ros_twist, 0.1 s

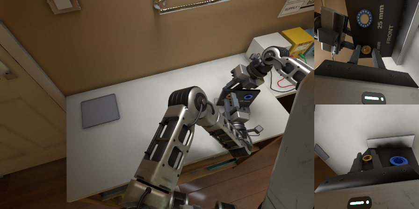R 579 -2 98, -7 43 -90, 14 -89 -44, 27. L 540 -7 94, 99 15 0, -4 27 -96, 35. Base. Camera 84 174 690, 52 15 -84, 22 -98 -4

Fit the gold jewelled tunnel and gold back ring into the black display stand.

right_twist: {linear: {x: 0.000, y: 0.000, z: 0.000}, angular: {x: 0.00, y: 0.00, z: 0.00}}
right_gripper: {position: 0.001}
left_twist: {linear: {x: -0.003, y: -0.004, z: -0.004}, angular: {x: -0.57, y: -0.09, z: 0.00}}
left_gripper: {position: 0.042}
cmd_vel: {linear: {x: 0.000, y: 0.000}, angular: {z: 0.00}}
